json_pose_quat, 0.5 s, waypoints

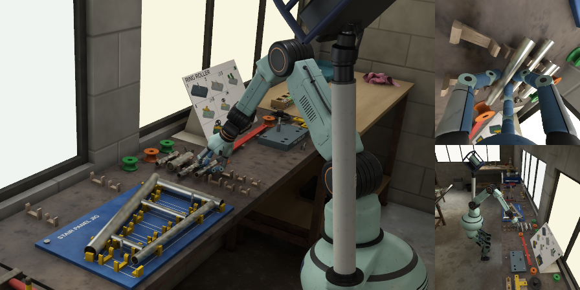R 543 -230 860, 47 0 -88, 88 0 47, 20, tips 0 -21 146, 13 9 144, -13 10 145. Base. Camera -382 1378 1707, 45 -81 -38, -86 -51 7
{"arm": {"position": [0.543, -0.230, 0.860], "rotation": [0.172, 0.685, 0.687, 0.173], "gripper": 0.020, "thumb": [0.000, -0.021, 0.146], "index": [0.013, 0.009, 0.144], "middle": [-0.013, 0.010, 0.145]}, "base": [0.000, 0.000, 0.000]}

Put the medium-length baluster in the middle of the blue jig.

{"arm": {"position": [0.535, -0.181, 0.930], "rotation": [0.195, 0.590, 0.747, 0.238], "gripper": 0.005, "thumb": [0.000, -0.011, 0.142], "index": [0.009, 0.003, 0.142], "middle": [-0.009, 0.003, 0.142]}}
